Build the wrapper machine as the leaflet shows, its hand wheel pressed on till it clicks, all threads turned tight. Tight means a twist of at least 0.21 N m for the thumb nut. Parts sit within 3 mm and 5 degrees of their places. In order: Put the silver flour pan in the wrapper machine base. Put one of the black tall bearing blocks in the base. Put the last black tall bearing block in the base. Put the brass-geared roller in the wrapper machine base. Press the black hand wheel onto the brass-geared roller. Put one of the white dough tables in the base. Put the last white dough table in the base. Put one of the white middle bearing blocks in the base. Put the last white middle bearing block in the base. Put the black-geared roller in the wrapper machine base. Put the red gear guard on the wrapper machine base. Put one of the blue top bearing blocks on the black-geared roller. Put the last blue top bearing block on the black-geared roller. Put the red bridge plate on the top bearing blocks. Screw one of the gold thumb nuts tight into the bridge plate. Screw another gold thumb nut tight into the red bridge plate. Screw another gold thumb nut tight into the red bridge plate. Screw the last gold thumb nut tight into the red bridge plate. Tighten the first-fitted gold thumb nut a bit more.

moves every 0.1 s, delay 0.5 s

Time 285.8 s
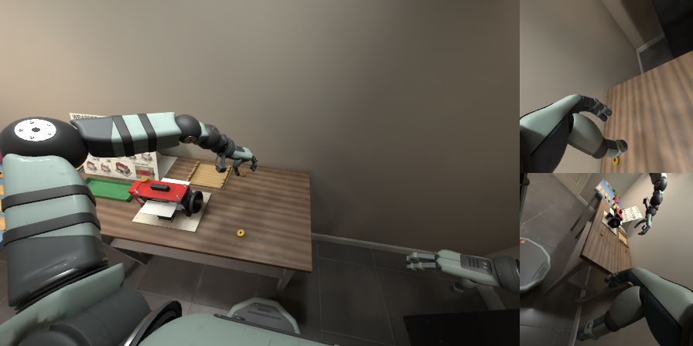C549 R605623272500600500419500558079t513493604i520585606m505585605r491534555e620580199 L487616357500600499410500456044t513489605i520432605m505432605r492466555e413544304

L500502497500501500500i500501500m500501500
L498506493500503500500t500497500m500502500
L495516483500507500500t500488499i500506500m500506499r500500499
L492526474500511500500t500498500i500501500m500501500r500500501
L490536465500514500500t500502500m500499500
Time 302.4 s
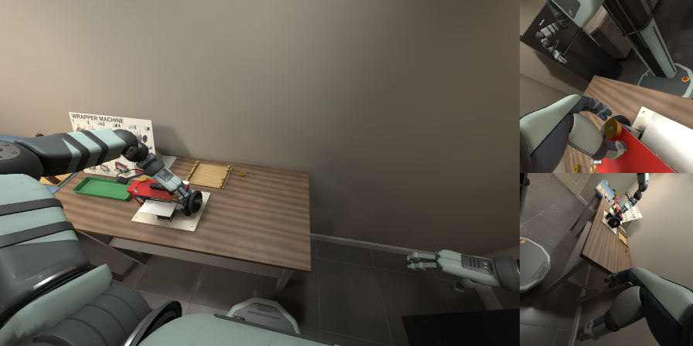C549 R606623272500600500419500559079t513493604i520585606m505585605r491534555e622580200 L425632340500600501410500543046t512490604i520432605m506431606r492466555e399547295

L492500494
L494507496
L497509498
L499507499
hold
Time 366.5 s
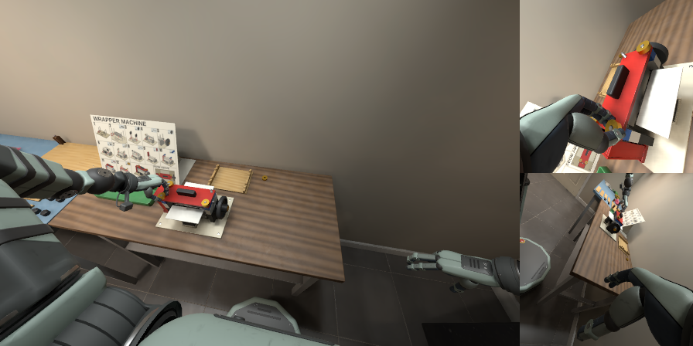C549 R606623271500600500419500559079t513493604i520585606m505585605r491534555e621580198 L410631341501600501440501420016t520477604i519448606m505448606r492464547e403528284

Lt492473488
L492499498500501501500
Lt491473488
L492499499499502501500
L493499499500510501500
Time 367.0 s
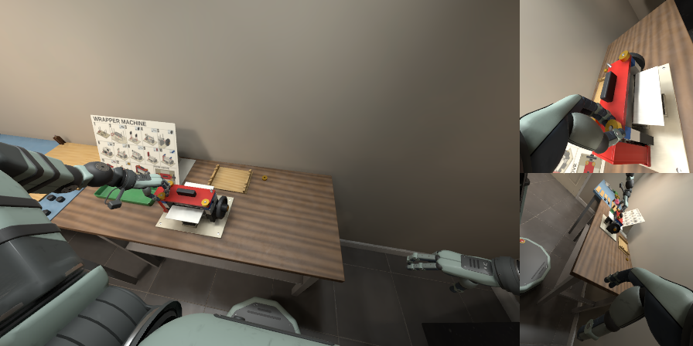C549 R606623271500600500419500559079t513493604i520585606m505585605r491534555e620580199 L410631341501600501419501441016t520477604i519448606m505448606r492464547e402532287

L493499499500518501500t489473488i497524490
L493499499500523501500
L493499500500522501500
L493499500500514501500
L493499500500506501500t488474488i493519491
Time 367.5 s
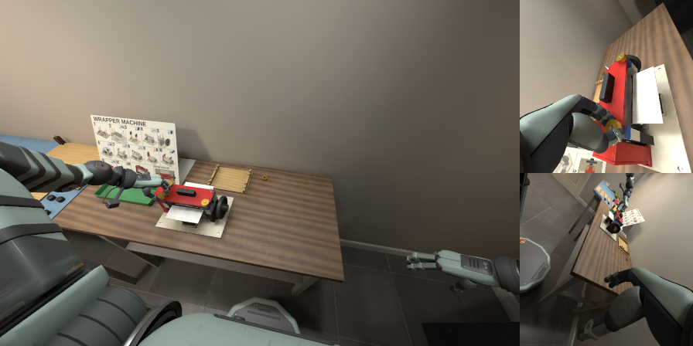C549 R606623272500600500419500559079t513493604i520585606m505585605r491534555e620580199 L410631341501600501415501448016t520477604i518447606m505448606r492464547e401533288

hold
hold
L493499502501510501500
L494499503501520501500t489475489i498522491m500522488
L494499503500524501500t488475489i498524490
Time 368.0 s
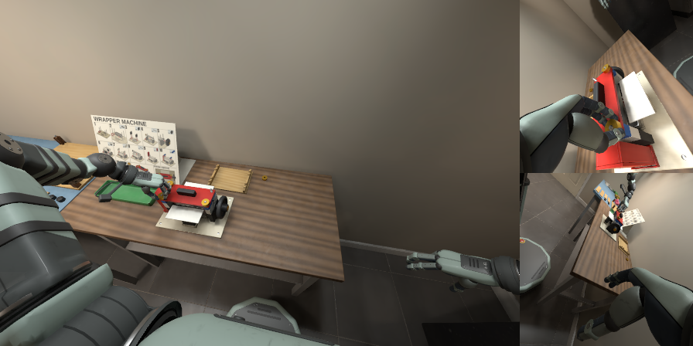C549 R606623272500600500419500559079t513493604i520585606m505585605r491534555e620580199 L410631342501600500403501476014t520476604i524450606m505448606r492464547e401538292

L494499505501522501500t498474488i499521491m499521490
L494499505501514501500
L494498505501506501500
hold
hold
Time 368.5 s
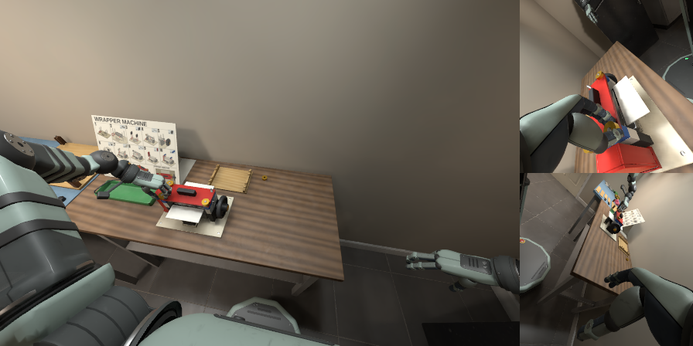C549 R606623272500600500419500559079t513493604i520585606m505585605r491534555e620580200 L410632341501600500400501495014t518475603i518450606m506447606r492464547e402541295

L495499505501509501500
L495499506501519501500
L495499507501523501500
L495498506501522501500
L495498506502515501500
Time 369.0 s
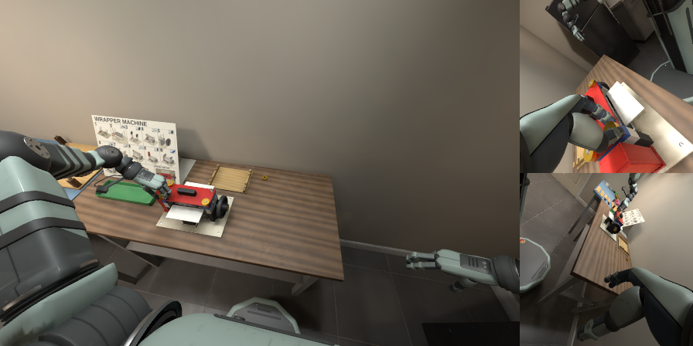C549 R606623272500600500419500559079t513493604i520585606m505585605r491534555e621580200 L410632341501600500401501512013t520474603i518450606m506447607r492464547e402544298

hold
Lt492481491
L495499505
hold
Lt494484493m498518490
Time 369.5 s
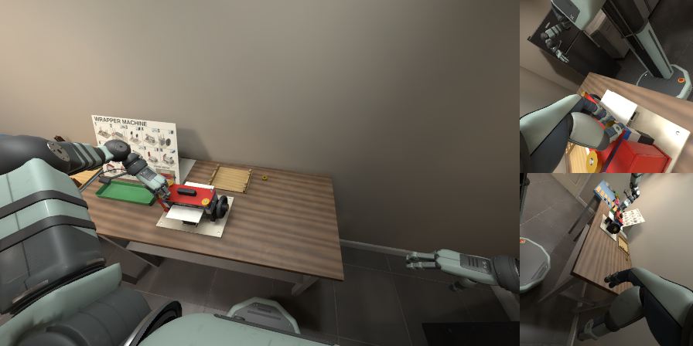C549 R606623272500600500419500559079t513493604i520585606m505585605r491534555e621580200 L410632342501600499410501543009t526470602i517449606m506448606r492464547e404549301

Lt493491497i500514494m499510494r500500502
Lt490508503i502497499m499495498r500502505
Lt489521504i502485499m500485499r500502506
Lt488524504i502485499m499485499r500501505
L499499503500500500500t488523502i502487499m499487500r500500504
Lt493508500i501494499m499495500
Lt496501500i500499500m500499500
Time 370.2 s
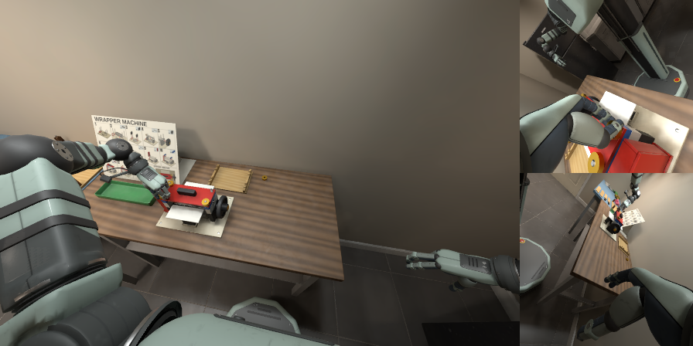C549 R606623272500600500419500559079t513493604i520585606m505585605r491534555e621580200 L410632342501600500411500546006t528467600i518448606m506448606r492464548e405550302

Lt499497500m500502500
L500499498i500502500
Li500501500
hold
hold
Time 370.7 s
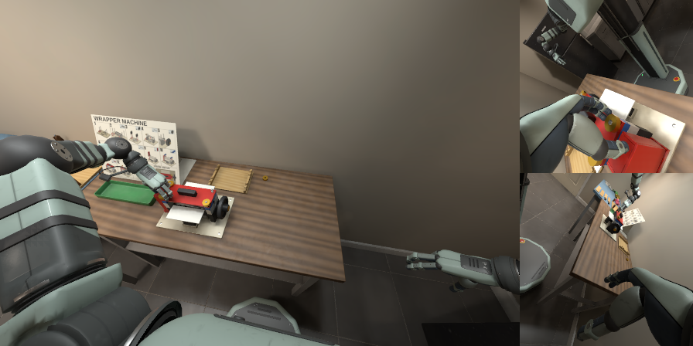C549 R606623272500600500419500559079t513493604i520585606m505585605r491534555e622580199 L410632342500600500411500545048t513492604i520431605m505431605r492466555e405550301

hold
hold
hold
L501499499
hold
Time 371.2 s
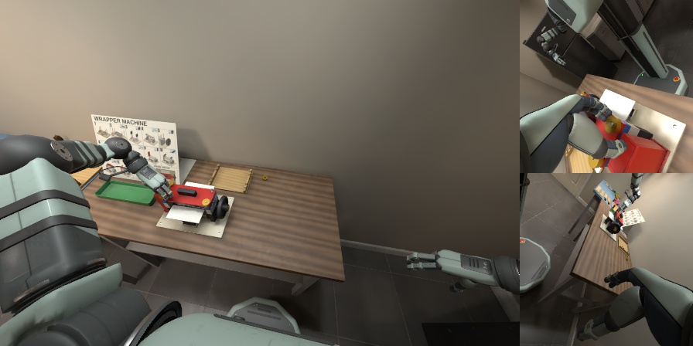C549 R606623272500600500419500559079t513493604i520585606m505585605r491534555e621580199 L410631342500600501411500545044t513489604i520432605m505432605r492466555e405550301

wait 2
L499496498
L499493498
L500489499
L500487499
L500490499
hold
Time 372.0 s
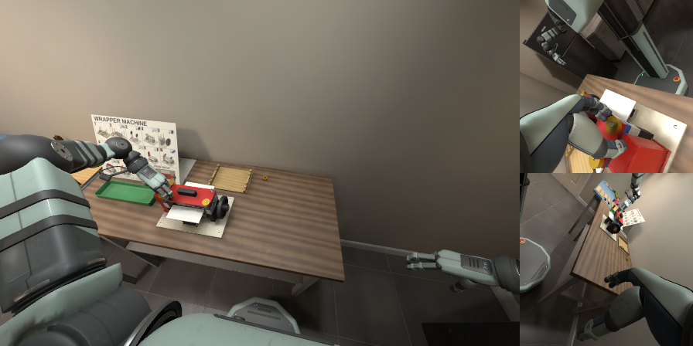C549 R606623272500600500419500559079t513493604i520585606m505585605r491534555e621580199 L410631342500600500411500545044t513489604i520432605m505432605r492466555e406549301

hold
hold
hold
L500499497500492500500
L500499496500481500500
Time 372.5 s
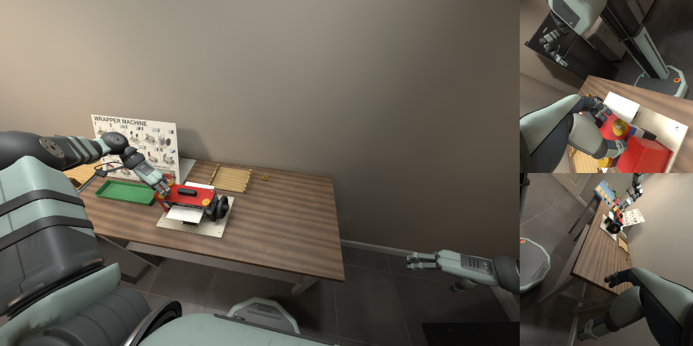C549 R606623272500600500419500559079t513493604i520585606m505585605r491534555e621580199 L410626342500600501411500545044t513489604i520432605m505432605r492466555e405547300

L501499495500466500500
L501499496500453500500
L500499497500447500500e497469474
L500499499500445500500
L500499499500445500500
L499499500500445500500
L499499500500446500500
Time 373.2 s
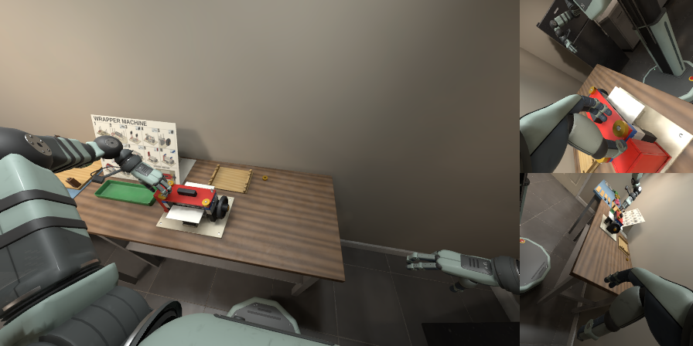C549 R606623272500600500419500559079t513493604i520585606m505585605r491534555e621580199 L410626341500600500402500519044t513489604i520432605m505432605r492466555e405542296

L499500500501448500500
L500503499501460500500
L500506500500474500500
L499510500500487500500
L499511500
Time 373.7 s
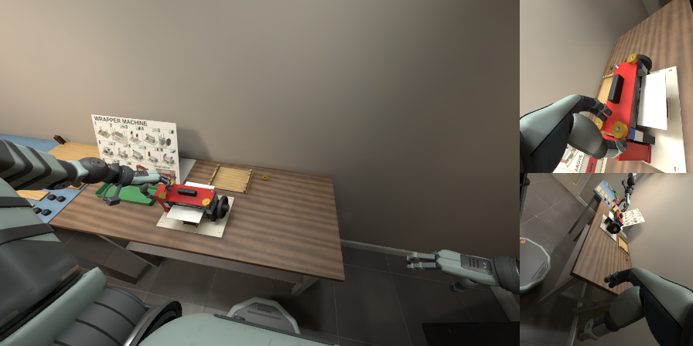C549 R606623272500600500419500559079t513493604i520585606m505585605r491534555e622580200 L410626341500600500424500435044t513489604i520432605m505432605r492466555e405526284

L499508499
L499504499
hold
hold
hold
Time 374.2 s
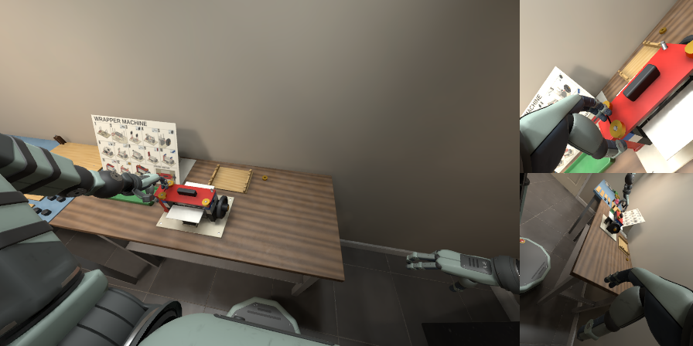C549 R606623272500600500419500559079t513493604i520585606m505585605r491534555e621580200 L410629342500600501488501401044t513489604i520432605m505432605r492466555e411521283

hold
hold
hold
hold
L499500500
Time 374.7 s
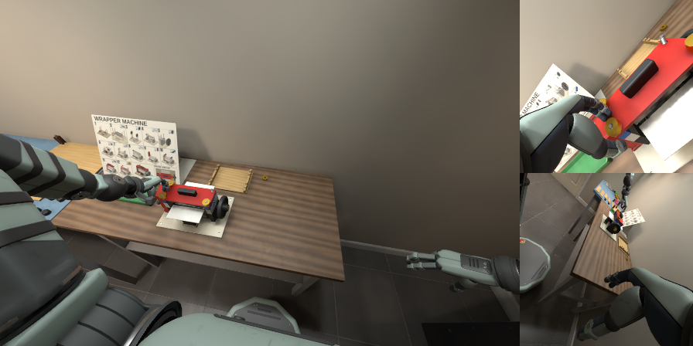C549 R606623272500600500419500559079t513493604i520585606m505585605r491534555e621580200 L410631341500600501488501401044t513489604i520432605m505432605r492466555e410523284

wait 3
Lt500497500i500504500m500503500
Lt500495500i500505500m500505500
Li500505500
Lt500496500i500505500m500505500
Lt500496500i500505500m500505500
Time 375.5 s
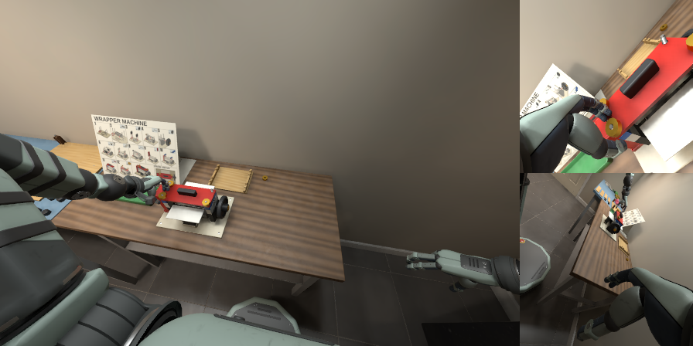C549 R606623272500600500419500559079t513493604i520585606m505585605r491534555e621580199 L410631342500600501488501401044t513489604i520432605m505432605r492466555e410523285

Lt500496500i500505500m500505500
Lt500496500i500505500m500505500
Lt500496500i500505500m500505500
Lt500496500i500501500m500505500
Lt500496500i500499500m501500500
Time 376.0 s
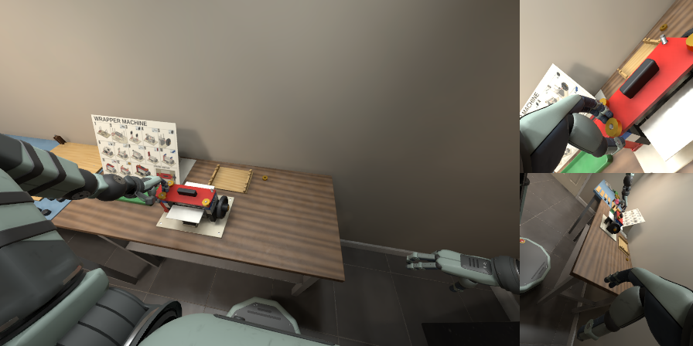C549 R606623272500600500419500559079t513493604i520585606m505585605r491534555e621580200 L410631342501600501488501401032t513484604i520439605m505439605r492466555e410523285

Lt501488497i499507498m500505498r500500499
Lt502477492i498514496m500511495r500500497
Lt502477492m499512495
Lt502477492i498515496m500513495
Lt502476491r500500498
Lt502475490m500512495r500500498
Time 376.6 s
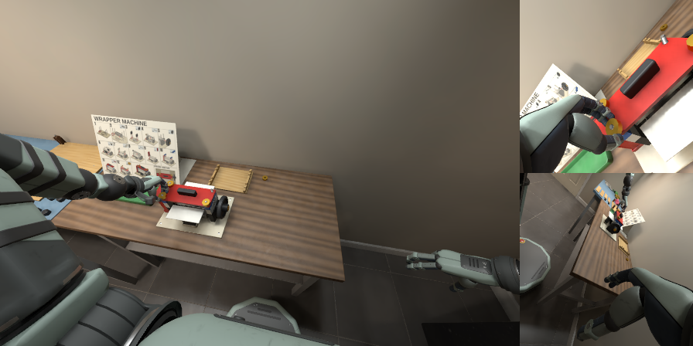C549 R606623272500600500419500559079t513493604i520585606m505585605r491534555e621580199 L410631342500600501488501401023t513479605i520443605m505445606r492466555e410523284

Lt502474490i497514495r500500498
Lr500500498
Lt502473489i497515494m499513494r500500498
Lr500499498
L499500498500505500500t503472488i497515494r500499498
L499500498500514500500i496516495m500513494
L499499497500521500500t503471488m501514494r500499499
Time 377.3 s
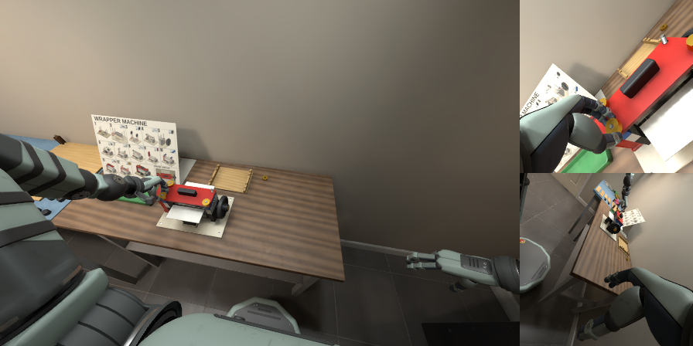C549 R606623272500600500419500559079t513493604i520585606m505585605r491534555e621580200 L410631342501600501488501401019t513477604i521445606m505446605r492466550e410523285

L499499497500524500500t502469485i496519493m501515493
L499500497500519500500
L500500497500510500500t497470486
Li498521492
hold
Lt495470486
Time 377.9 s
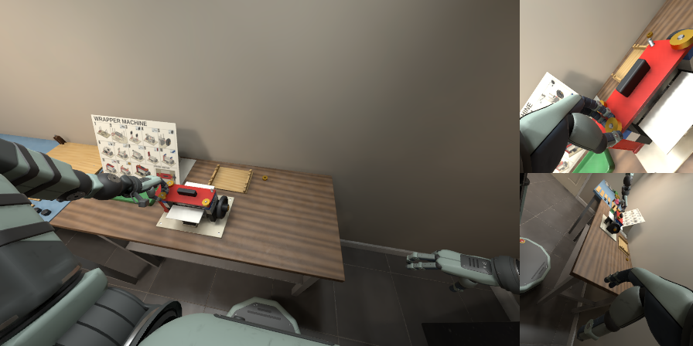C549 R606623272500600500419500559079t513493604i520585606m505585605r491534555e621580199 L410631341500600501471501404018t516476604i520444606m504446605r492465547e408524284

L500500497500505500500
L500500496500514500500t494470486
L500500496500522500500
L500500496499524500500t492470486
L500500496499519500500
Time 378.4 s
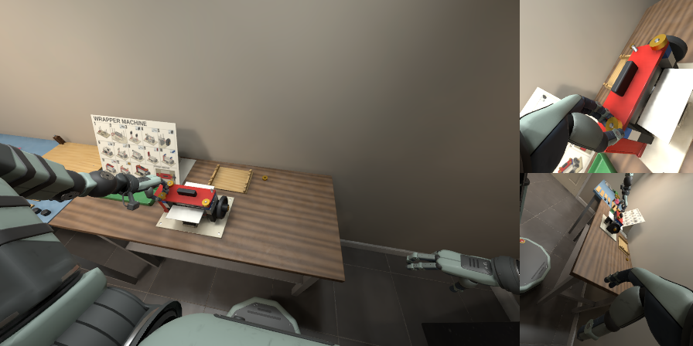C549 R606623272500600500419500559079t513493604i520585606m505585605r491534555e621580199 L410631341500600501455501411018t519475604i518443606m505446605r492464547e406526284

L500500496500510500500t489471486
hold
Lt486471486
hold
Lt492485495i500512497m500508497
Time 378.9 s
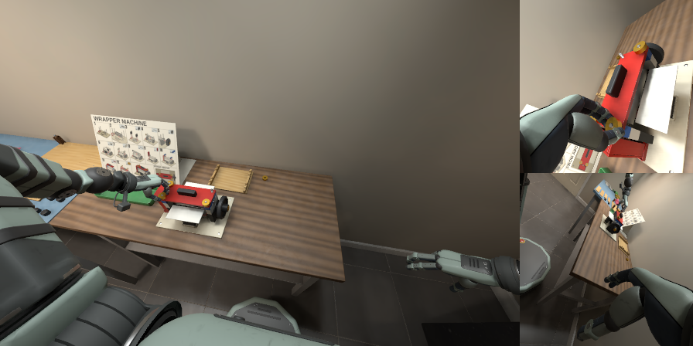C549 R606623272500600500419500559079t513493604i520585606m505585605r491534555e621580199 L410631341500600501433501426017t521474604i518443606m505447605r492464547e404529285

Lt501500500i500500501m500501500
Lt500501500i500499500m500499500
hold
L500500496t499501500i500500499m501500499
Lt499502500m501500499
L501500497499500500500t498506500i500497499m501496499
Lt495509501i501493500m501491500r500501504
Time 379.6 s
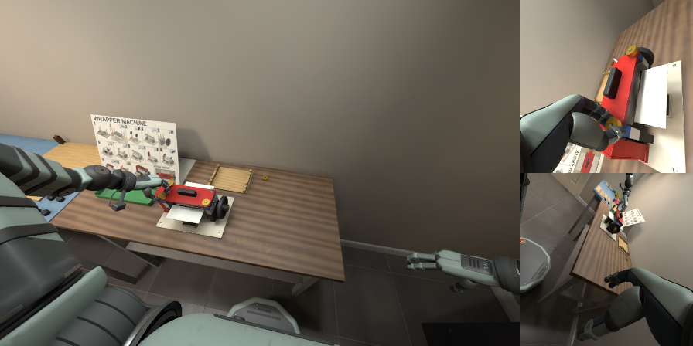C549 R606623271500600500419500559079t513493604i520585606m505585605r491534555e621580199 L410631341501600502427502431017t522475604i517442606m504447605r492464547e404530286

Lt493511501i502489499m501487500r500502505
L500499498t493509501i502494500m501488500r500502506
Lt495505500i501499500m501496500r500501504
Li501502500m500501500r500500503
hold
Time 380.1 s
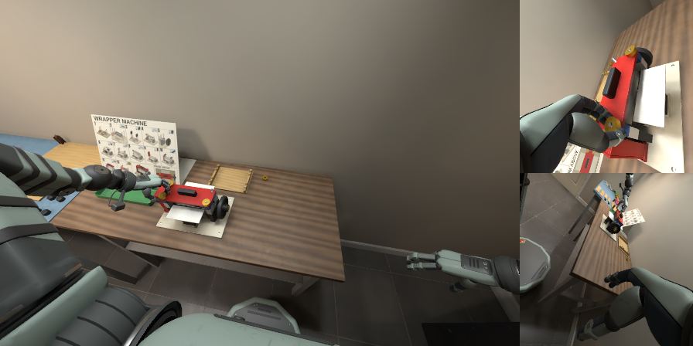C549 R606623272500600500419500559079t513493604i520585606m505585605r491534555e621580199 L410631341501600501427501432026t522479604i517438605m504441605r492464547e404530286

hold
hold
L500496499t499500500
L500492499
L500481499
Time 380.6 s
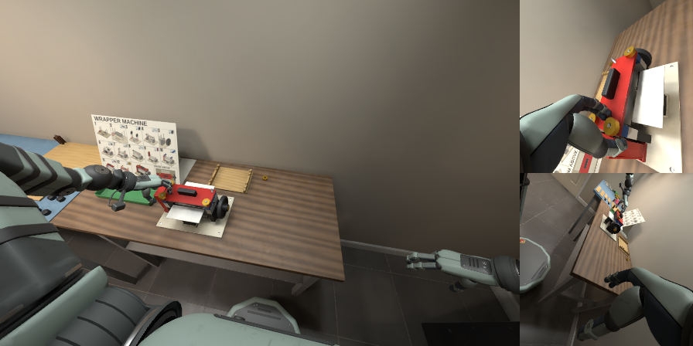C549 R606623272500600500419500559079t513493604i520585606m505585605r491534555e621580199 L410631341501600501427501432044t514489605i520432605m505431605r492466555e404530286

L500469499
L501460500
L503458501
L511468505500499500500e520483496
L522483511500498500500
L535503518500497500500
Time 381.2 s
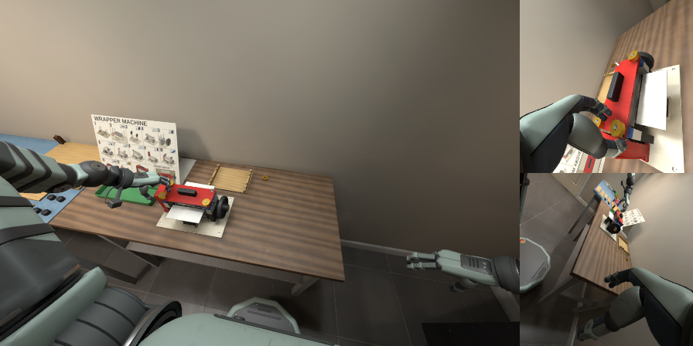C549 R606623272500600500419500559079t513493604i520585606m505585605r491534555e622580199 L410626341500600501427501432044t513489605i520432605m505432605r492466555e405528285

L544516524500497500500
L549524526500496500500
L550525526500496500500
L550526525500496500500e523516529
L550525525500496500500e523518528
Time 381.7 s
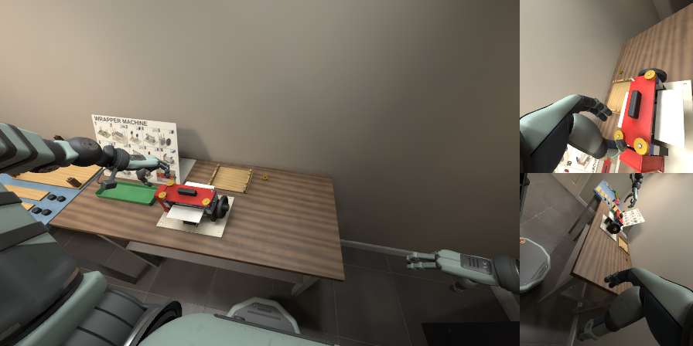C549 R606623272500600500419500559079t513493604i520585606m505585605r491534555e621580200 L417611345500600501428501430044t513489605i520433605m505432605r492466555e413518281

L550525525501496500500
L551526526501496500500
L550526526500496500500
L550525526500496500500
L550525526501496500500
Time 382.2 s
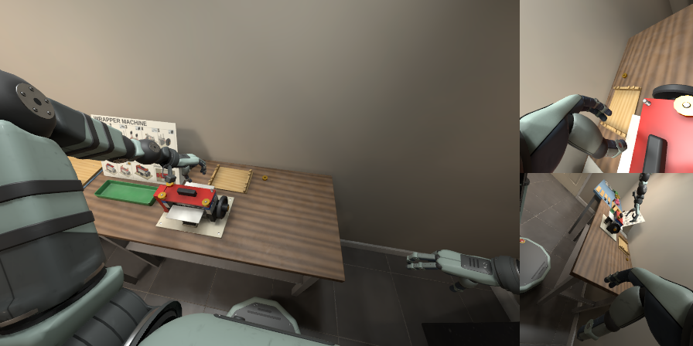C549 R606623272500600500419500559079t513493604i520585606m505585605r491534555e621580199 L443624358500600500433500425044t513489605i520433605m505432605r492466555e425523294

L549525526501496500500
L549526526501496500500
L549526526501496500500
L547524525500497500500
L544522524500497500500
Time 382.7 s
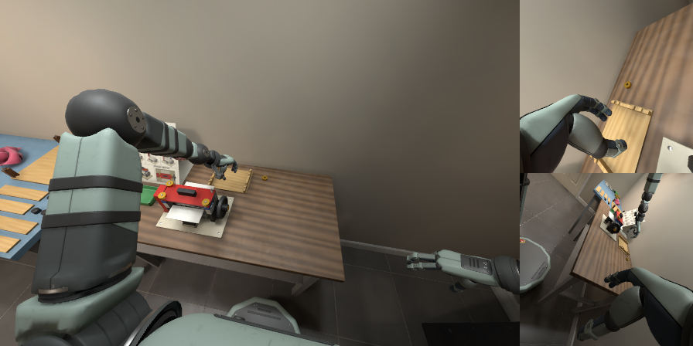C549 R606623272500600500419500559079t513493604i520585606m505585605r491534555e621580199 L471638372500600500439499421044t513489605i520433605m505432605r492466555e442535308

L533517518501497500500
L522511511
L510504505
L503501501
hold
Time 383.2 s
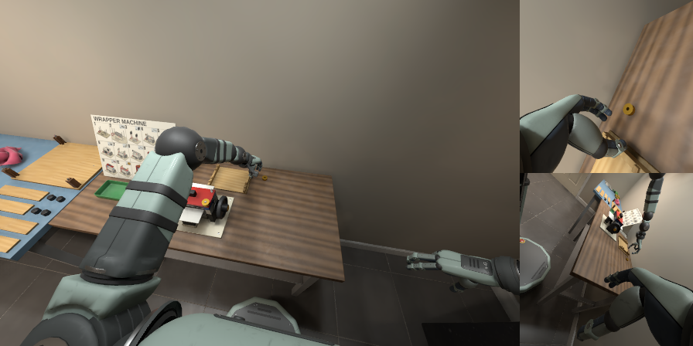C549 R606623272500600500419500559079t513493604i520585606m505585605r491534555e621580199 L498652386499600499445499417044t513489605i520433605m505432605r492466555e460556315

hold
hold
hold
hold
L497498499
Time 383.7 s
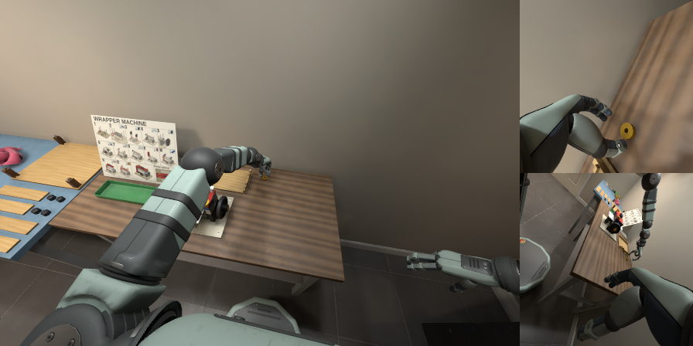C549 R606623271500600500419500559079t513493604i520585606m505585605r491534555e621580199 L507656390500600500446500416044t513489605i520433605m505432605r492466555e467569316

hold
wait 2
L499501498t500499500
L500504498t500493500i500503500m500503500
L500510497t500499500i500501500m500501500
L500515497500500499500t500496500i500503500m500502500
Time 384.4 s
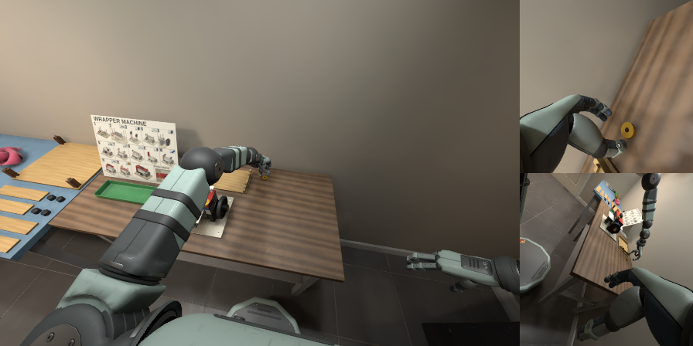C549 R606623272500600500419500559079t513493604i520585606m505585605r491534555e621580199 L507656390499600500446500416044t513489605i520433605m505432605r492466555e467569316

L499518497t500502500i500499500
L499516498t500502500i500499500
L499511499i500499500
L499506498m500499500
hold
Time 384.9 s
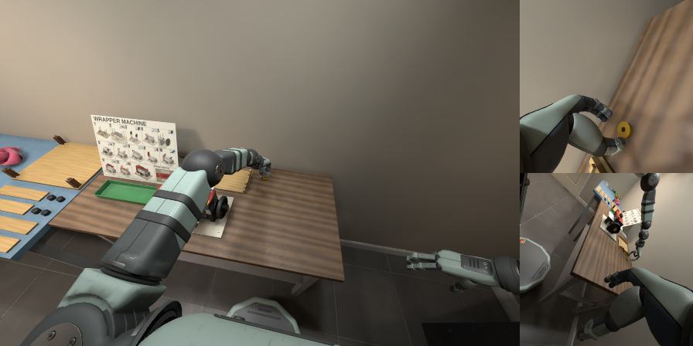C549 R606623272500600500419500559079t513493604i520585606m505585605r491534555e621580199 L507659390500600500446500416039t513485605i520434605m505434605r492466555e467570316

hold
L499499499
hold
hold
Lt500498500i500502500m500501500
